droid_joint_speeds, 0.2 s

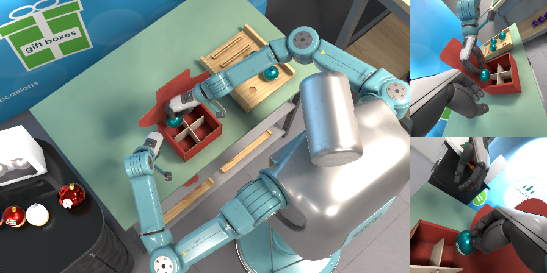R joints 92 -5 -109 71 57 -25 37, 512 200 164, 16 19 -97, 43 87 24, 2, tips 16 36 124, 24 53 125, 6 53 125. L joints 9 60 4 118 79 -70 -27, 434 335 196, 9 1 -100, -66 75 -5, 18, tips 15 -31 125, 21 -63 125, 4 -64 125. Torso joints 293. Base. Camera -113 542 1736, 30 -22 -93, -60 -80 0

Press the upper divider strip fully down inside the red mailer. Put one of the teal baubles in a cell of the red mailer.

[-0.45, -0.03, 0.21, -0.30, -0.15, 0.01, -0.37, 1.00, 0.000, 0.000, 0.000, 0.000, 0.000, 0.000, 0.000, 0.000, 0.000, -0.01, 0.00, 0.01, 0.01, 0.00, 0.00, 0.00, 0.81, 0.000, 0.000, 0.000, 0.000, 0.000, 0.000, 0.000, 0.000, 0.000, -0.001, 0.000, 0.000, 0.00]
